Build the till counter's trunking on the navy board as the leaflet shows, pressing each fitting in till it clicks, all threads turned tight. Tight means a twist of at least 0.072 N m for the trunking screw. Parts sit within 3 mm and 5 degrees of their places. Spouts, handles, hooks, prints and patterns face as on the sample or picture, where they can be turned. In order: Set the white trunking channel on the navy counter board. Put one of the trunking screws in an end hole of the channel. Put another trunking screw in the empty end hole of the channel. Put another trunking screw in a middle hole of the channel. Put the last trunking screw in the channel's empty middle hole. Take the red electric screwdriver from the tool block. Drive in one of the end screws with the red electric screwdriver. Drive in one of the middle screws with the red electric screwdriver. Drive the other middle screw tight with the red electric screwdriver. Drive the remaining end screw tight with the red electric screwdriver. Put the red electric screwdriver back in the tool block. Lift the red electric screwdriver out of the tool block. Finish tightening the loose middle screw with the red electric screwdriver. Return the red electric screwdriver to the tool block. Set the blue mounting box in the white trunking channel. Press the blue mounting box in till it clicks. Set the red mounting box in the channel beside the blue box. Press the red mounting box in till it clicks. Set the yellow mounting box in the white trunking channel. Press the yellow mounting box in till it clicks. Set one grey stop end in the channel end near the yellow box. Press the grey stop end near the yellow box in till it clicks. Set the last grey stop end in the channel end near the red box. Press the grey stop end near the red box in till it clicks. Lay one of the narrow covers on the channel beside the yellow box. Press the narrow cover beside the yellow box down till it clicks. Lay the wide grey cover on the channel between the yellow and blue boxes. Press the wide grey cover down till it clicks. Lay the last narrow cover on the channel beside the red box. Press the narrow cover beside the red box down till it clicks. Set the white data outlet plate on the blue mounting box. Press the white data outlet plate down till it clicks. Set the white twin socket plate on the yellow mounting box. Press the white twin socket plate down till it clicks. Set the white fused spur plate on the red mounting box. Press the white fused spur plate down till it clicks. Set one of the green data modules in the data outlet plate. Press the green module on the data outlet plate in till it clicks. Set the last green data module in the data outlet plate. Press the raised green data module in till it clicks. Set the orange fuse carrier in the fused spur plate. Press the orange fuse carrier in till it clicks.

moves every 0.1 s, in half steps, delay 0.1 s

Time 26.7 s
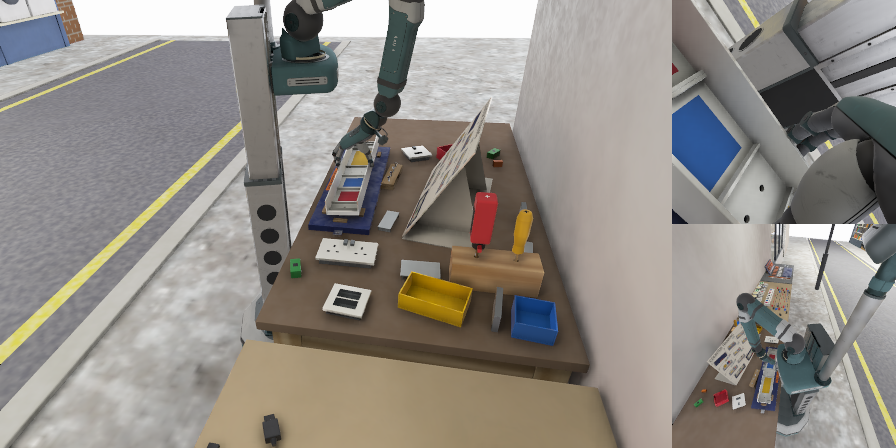C533 R509653573512596526402507520087t515495624i524598625m506597626e537511554

R501510502
R500510500
R501506497502500499500t500521502
R498502497
R497500495503500498500
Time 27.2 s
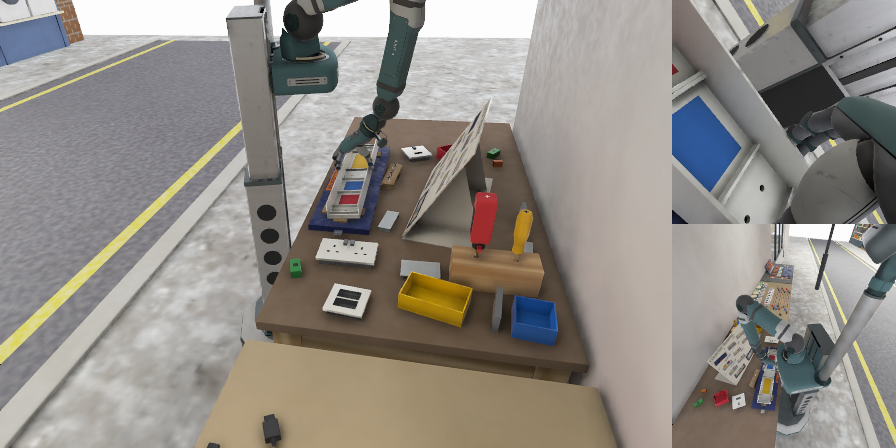C533 R509656573513596525402509519087t515495624i524598625m506597626e538514553

R497502495
R498502497502500499500
Rt503521502i500489502
R497498499
R496498500
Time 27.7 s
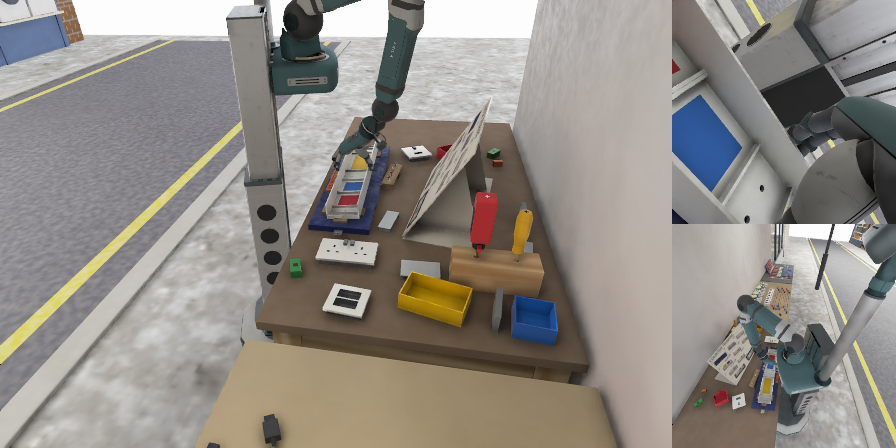C533 R508656573514595527402509519088t514495624i523598625m506597626e537515551

R494498501503500501500
R496500500
R497500499504500502500
R499502498504500507500
R503502498505500509500
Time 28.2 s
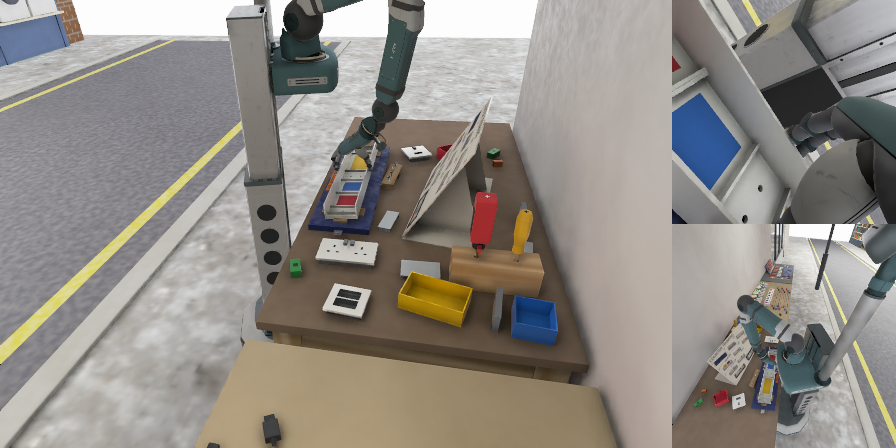C533 R508656573512595529402506519088t515495624i524597626m506597626e537515551

R505502497504500507500
R505502497504498507500
R507502496504498507500
hold
hold
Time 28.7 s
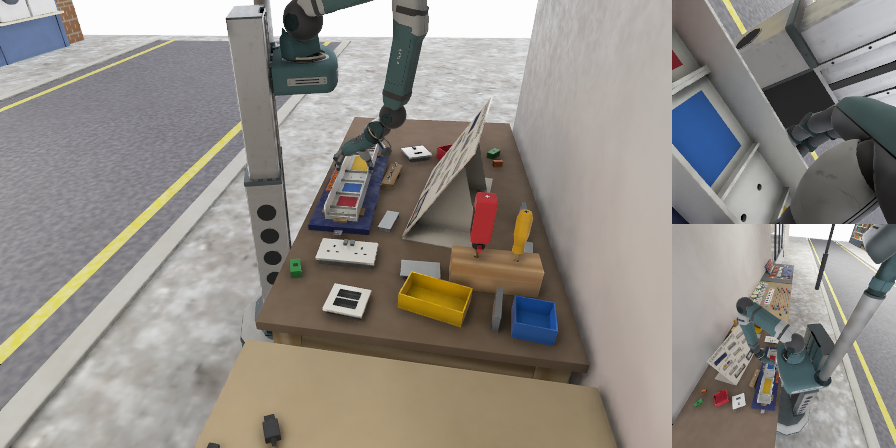C533 R509657573505594533402498519088t516495624i524598626m506597626e539519551

R501500497
hold
R500498500500500500500
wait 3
R500496500t499522501i500489501m499489499
hold
hold
